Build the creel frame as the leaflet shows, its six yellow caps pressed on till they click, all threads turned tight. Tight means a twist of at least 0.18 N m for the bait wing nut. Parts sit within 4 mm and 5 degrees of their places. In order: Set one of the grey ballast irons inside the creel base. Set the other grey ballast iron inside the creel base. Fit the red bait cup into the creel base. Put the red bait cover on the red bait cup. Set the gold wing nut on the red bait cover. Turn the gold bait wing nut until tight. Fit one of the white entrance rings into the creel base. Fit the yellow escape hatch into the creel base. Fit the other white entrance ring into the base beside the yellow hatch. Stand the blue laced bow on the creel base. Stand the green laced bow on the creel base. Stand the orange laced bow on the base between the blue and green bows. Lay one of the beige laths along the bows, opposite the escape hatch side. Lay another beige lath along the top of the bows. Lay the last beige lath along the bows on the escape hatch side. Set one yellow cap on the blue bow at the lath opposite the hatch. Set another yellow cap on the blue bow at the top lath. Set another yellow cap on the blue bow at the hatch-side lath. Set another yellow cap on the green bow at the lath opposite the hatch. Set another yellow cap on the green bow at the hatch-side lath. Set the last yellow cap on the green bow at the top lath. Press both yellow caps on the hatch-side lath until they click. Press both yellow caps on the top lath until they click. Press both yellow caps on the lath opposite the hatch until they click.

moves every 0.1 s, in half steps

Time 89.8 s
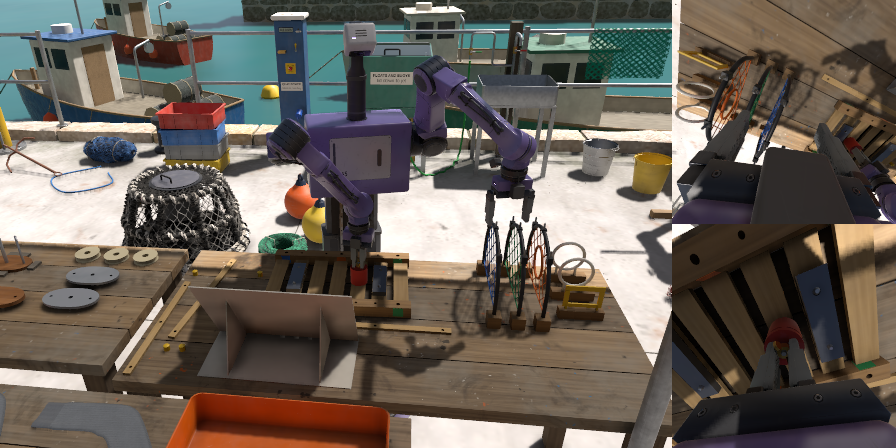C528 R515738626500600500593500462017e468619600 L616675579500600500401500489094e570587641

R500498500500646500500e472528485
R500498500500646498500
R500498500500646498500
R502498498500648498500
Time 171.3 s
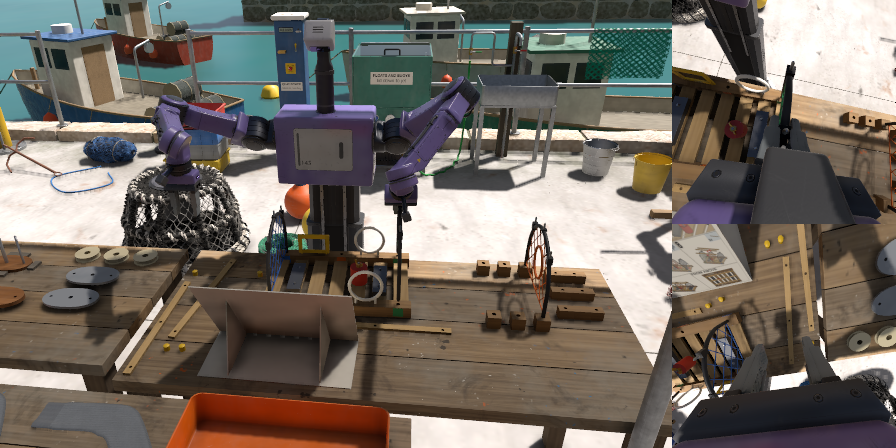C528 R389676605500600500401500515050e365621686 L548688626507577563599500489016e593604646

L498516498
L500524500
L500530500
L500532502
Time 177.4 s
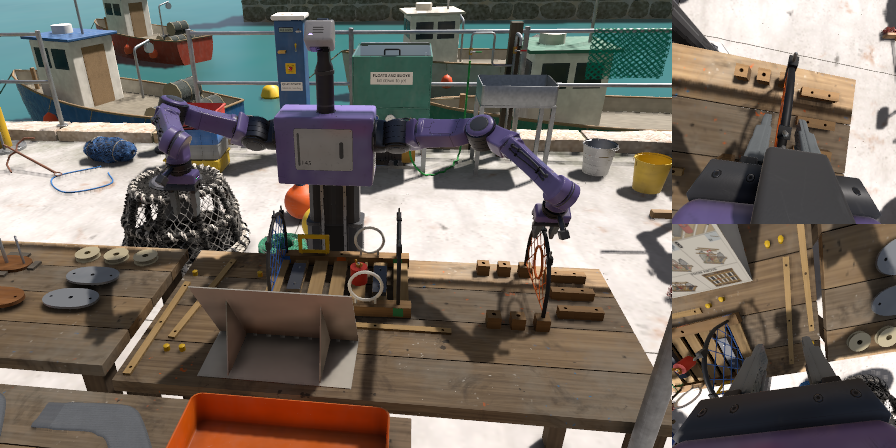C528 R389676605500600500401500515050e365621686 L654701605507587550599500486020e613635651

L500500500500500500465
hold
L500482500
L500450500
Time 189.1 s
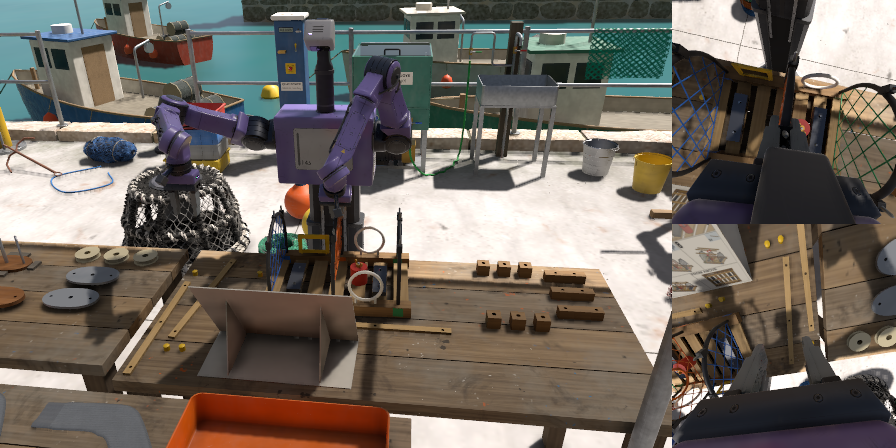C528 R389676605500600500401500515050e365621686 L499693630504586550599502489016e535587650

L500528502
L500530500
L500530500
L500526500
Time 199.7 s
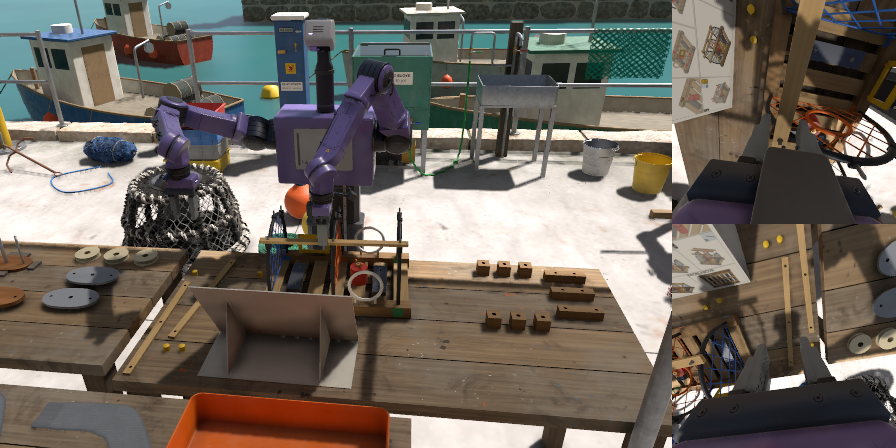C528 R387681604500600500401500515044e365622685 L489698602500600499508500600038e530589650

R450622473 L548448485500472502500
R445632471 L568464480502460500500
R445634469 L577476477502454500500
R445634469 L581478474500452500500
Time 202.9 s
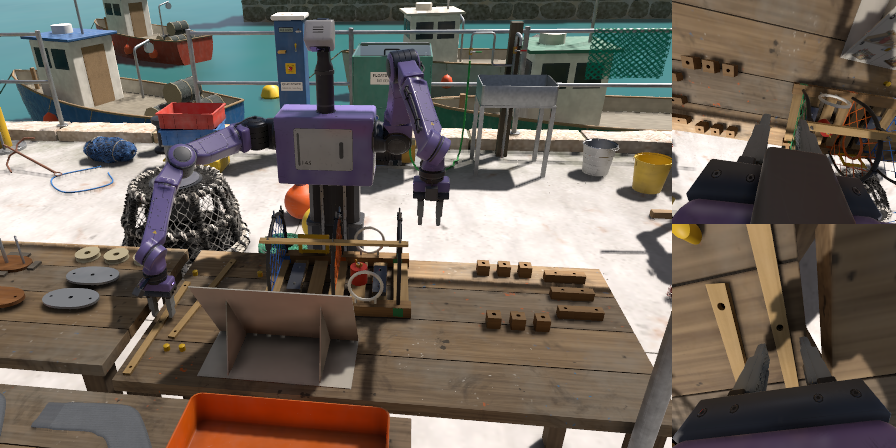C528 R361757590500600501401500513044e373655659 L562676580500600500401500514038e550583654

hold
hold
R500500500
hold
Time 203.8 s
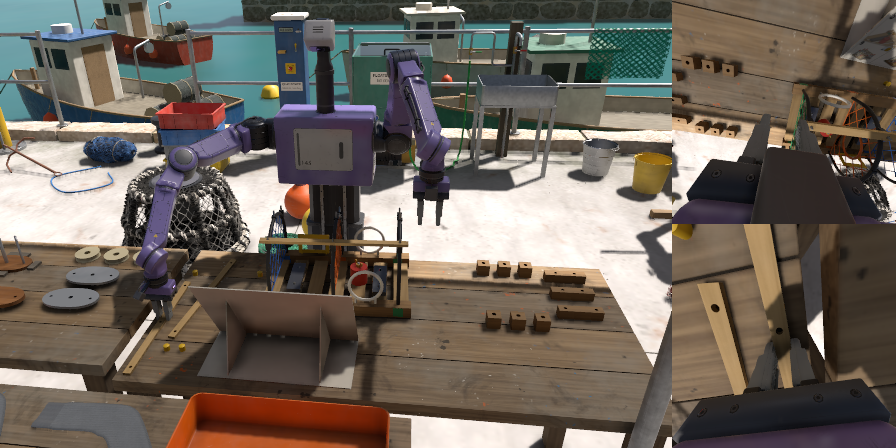C528 R362759590500600501401500513021e374657658 L562676580500600500401500514038e550583654

R500480500
R502446502
R510408503500496500500
R525380508500492500500
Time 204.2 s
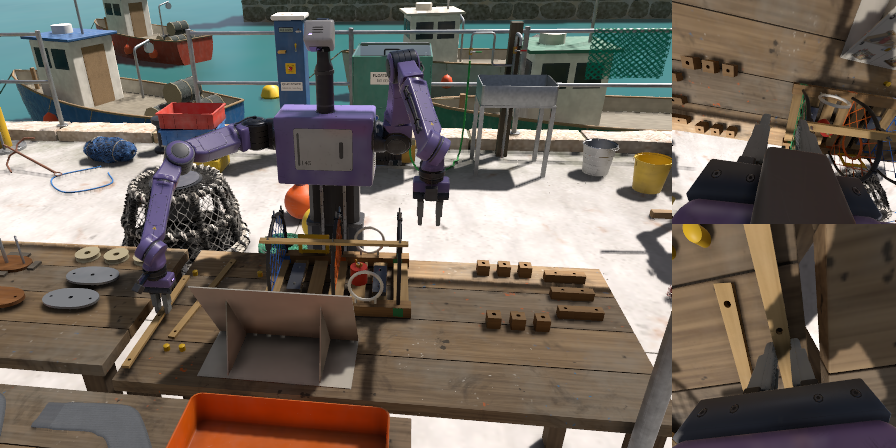C528 R362750590500600500401500512021e372652660 L562676580500600500401500514038e550583654

R538368513500486500500
R547364516500484500500
R549364515502482500500
R549364515502484500500
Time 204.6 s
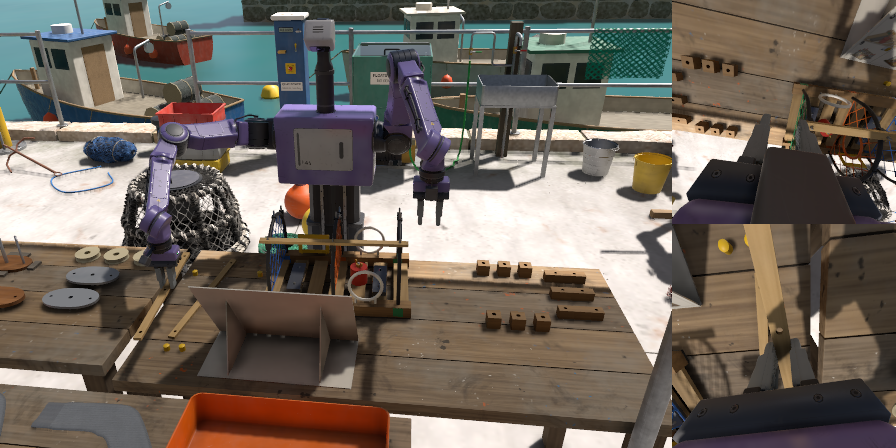C528 R369728592500600500400500503021e367639668 L562676580500600500401500514038e550583654

R549364515502482500500
R549364515502482500500
R551364515502482498500
R551364515502482498500
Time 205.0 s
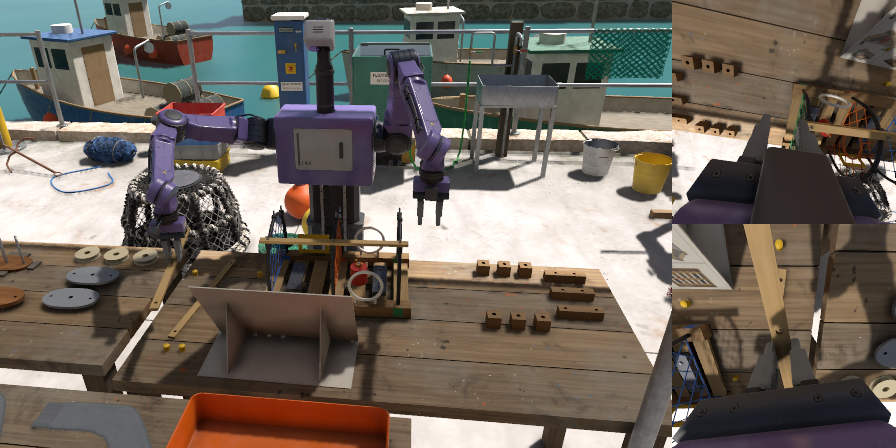C528 R377706595500600500400500494021e366630674 L562676580500600500401500514038e550583654

R555368516502482500500
R563374519502478500500
R580388525500472500500
R599406530500464500500
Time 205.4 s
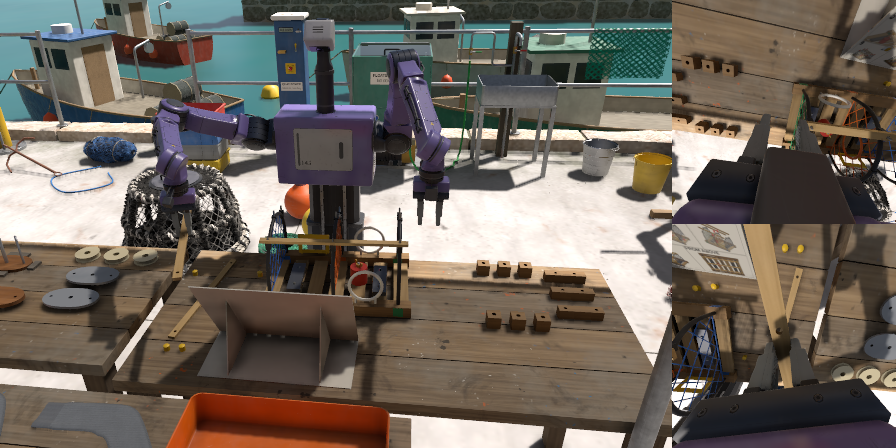C528 R388686598500600500402500481021e367622678 L562676580500600500401500514038e550583654

R618432536500458500500
R629458538502454500500
R635480541502452500500
R637494541502450500500
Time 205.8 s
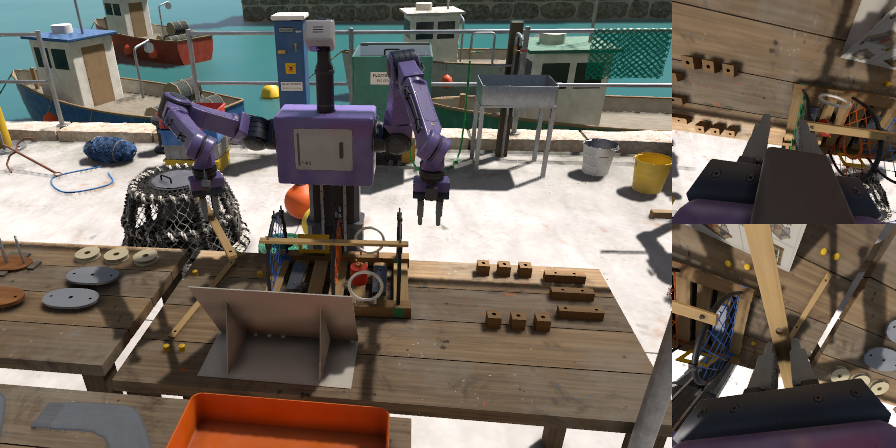C528 R409679604499600500410500456021e369617678 L562676580500600500401500514038e550583654

R639500543502450498500
R639502543500450498500
R639502543500450498500
R641502542500450498500
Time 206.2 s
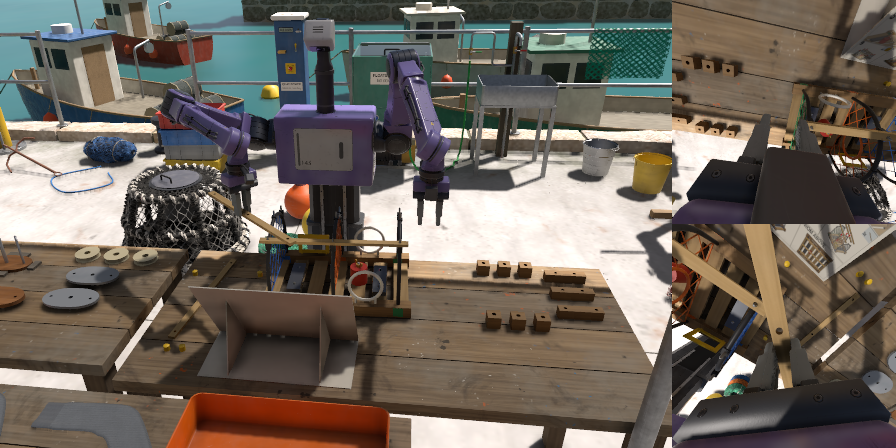C528 R431679611499600500426499433021e374613673 L562676580500600500401500514038e550583654

R641502542502450498500
R641502542502450498500
R639502543502450498500
R639502543500450498500
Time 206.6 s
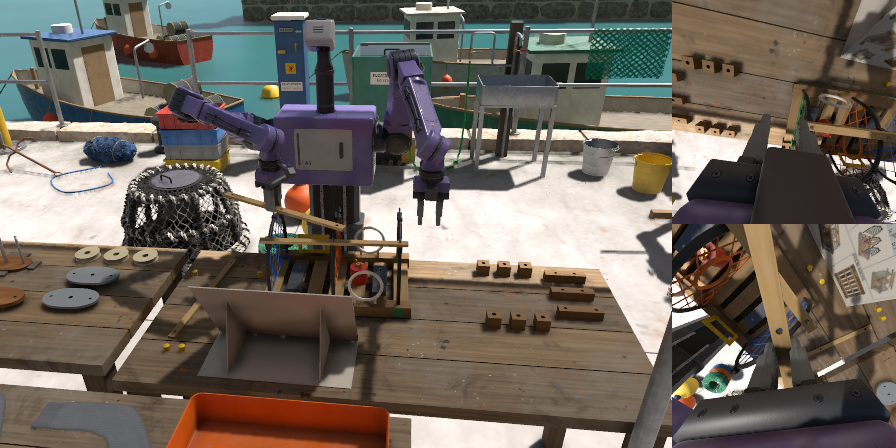C528 R454680618499600501448500415021e384609664 L562676580500600500401500514038e550583654

R641502542500452498500
R641502542500452498500
R641502542502452498500
R639502541502450498500
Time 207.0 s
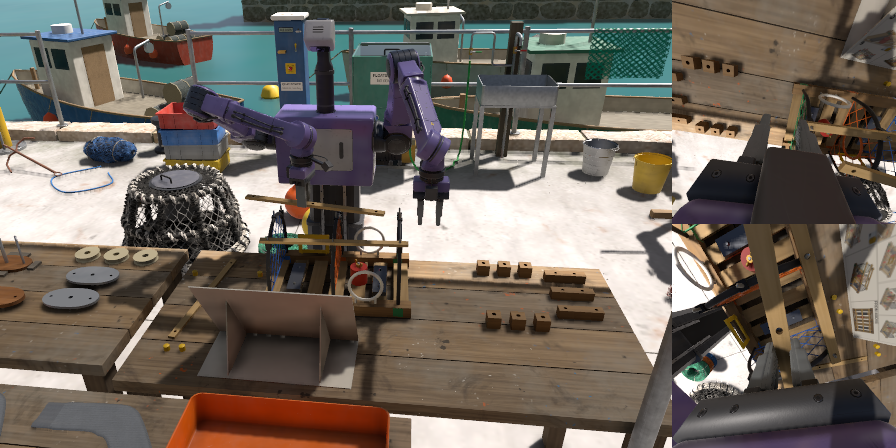C528 R476680625499600500472500404021e398606654 L562676580500600500401500514038e550583654

R619512538502458498500
R587530528500470498500
R551536517500482498500
R523528507 L498498500
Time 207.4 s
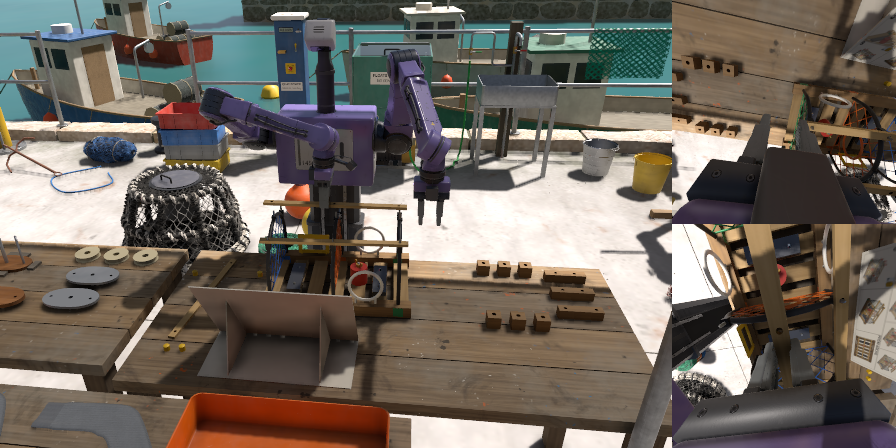C528 R490684629499600500489500401021e411607647 L563676580500600500401500514038e550583654

hold
hold
hold
hold
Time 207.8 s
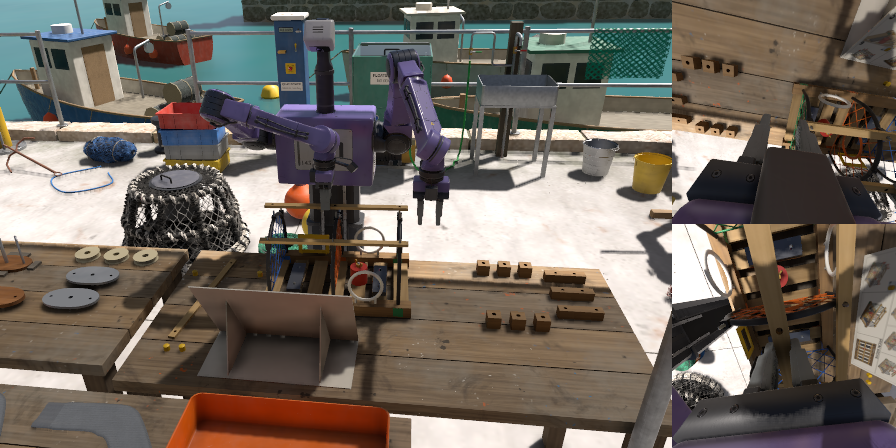C528 R490685629499600500490500401021e412608646 L562676580500600500401500514038e550583654

hold
hold
R500502500
R502504500
R502510500
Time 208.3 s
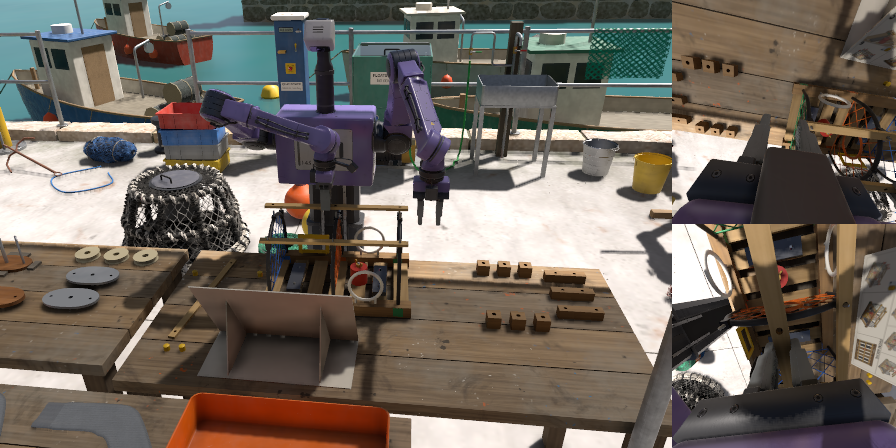C528 R491685629499600500490500401021e412608646 L562676580500600500401500514038e550583654

R502516500
R500522500
R500528500
R500530500
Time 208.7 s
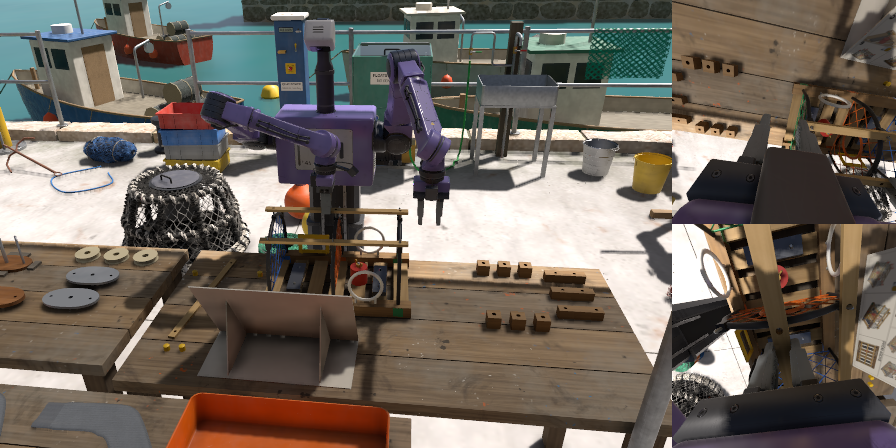C528 R491689629499600500490500401021e412609645 L563676580500600500401500514038e550583654

R500530500
R500524502
R500518502
R500510500
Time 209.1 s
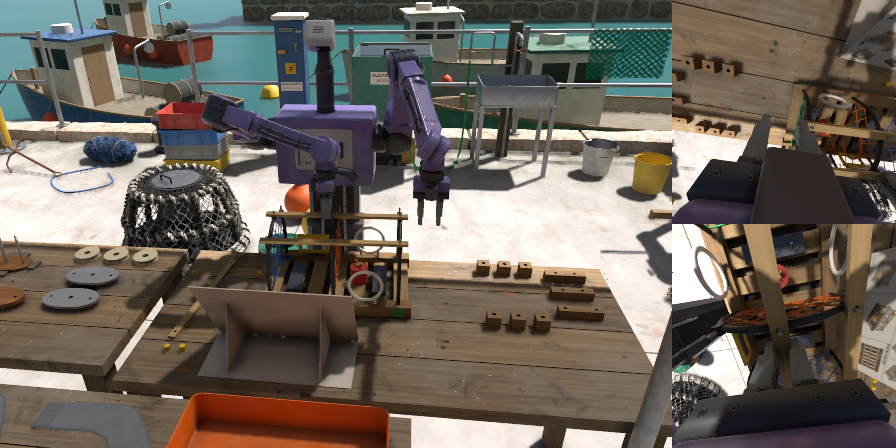C528 R491693629499600500490500400021e413611644 L563676580500600500401500514038e550583654

hold
hold
R500502500500500500523
hold
hold
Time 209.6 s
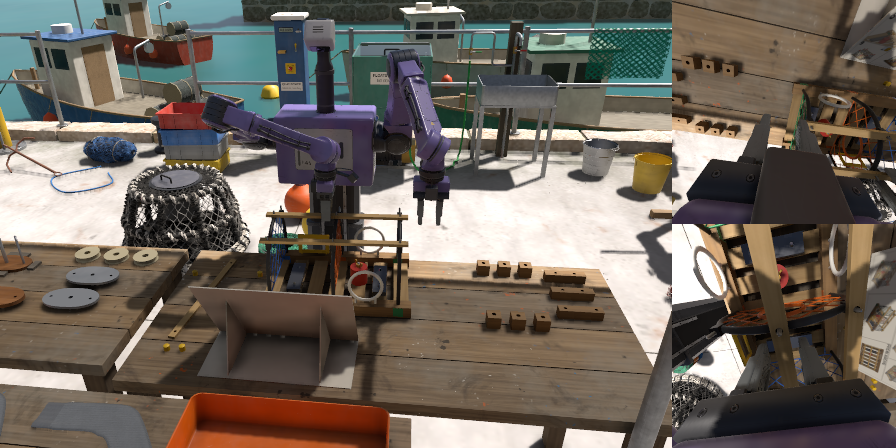C528 R491694629499600500490500400044e413611644 L563676580500600500401500514038e550583654

hold
R498494500500502500500
R490470497500504500500
R475446492500510500500
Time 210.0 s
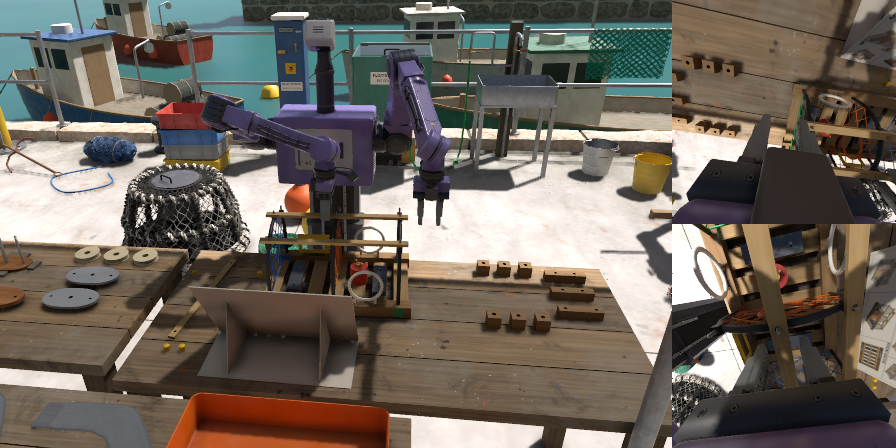C528 R490691629499600500489500401044e413611644 L563676580500600500401500514038e550583654

R440442478500522500500
R408456467500536500500
R385472458500544500500
R374478455500548500500
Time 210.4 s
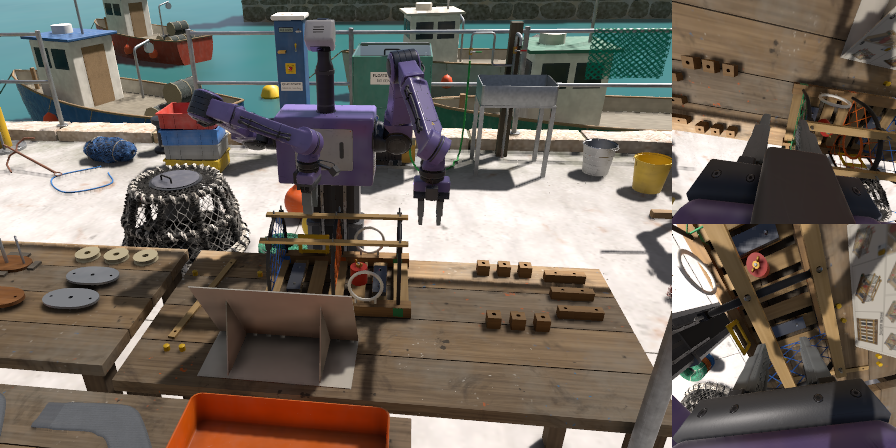C528 R476684623500600500470500405044e401608650 L563676580500600500401500514038e550583654

R372480454500550500500
R374482455500550502500
R377488459500550502500
R379496463500550502500
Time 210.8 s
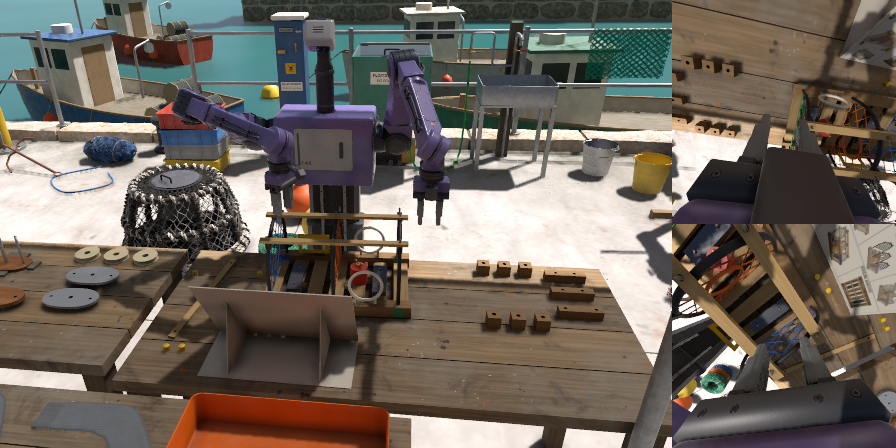C528 R456681616500600500445500417044e387610659 L563676580500600500401500514038e550583654

R385510470500550502500
R388526480500548502500
R396546491500548502500
R401562502500550500500
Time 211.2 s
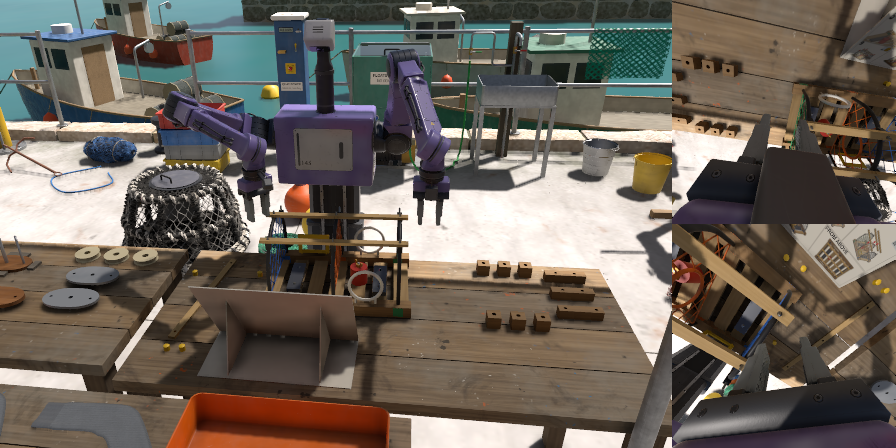C528 R437686613500600501424501435044e378614667 L562676580500600500401500514038e550583654

R409580513500550500500
R412592521500550500500
R417600524500548502500
R417602526500548502500
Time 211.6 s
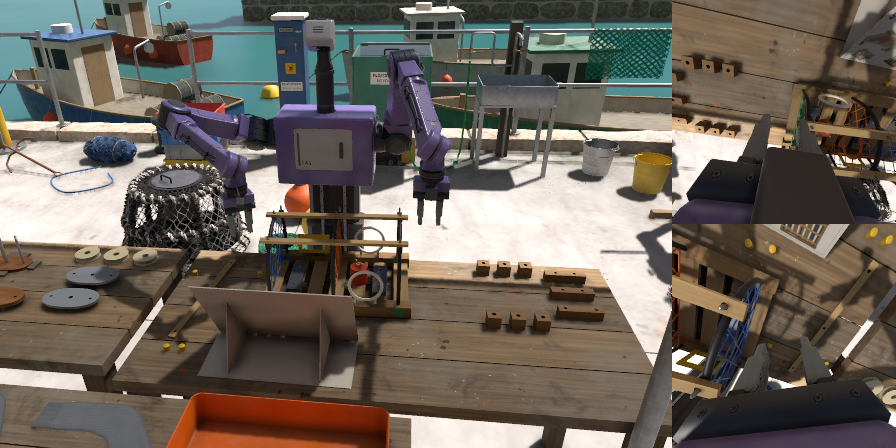C528 R423701616501600501409501459044e369622674 L562675580500600500401500514038e550583654

R419604528500548502500
R419602528498550500500
R419602528498550500500
R417602528498548500500
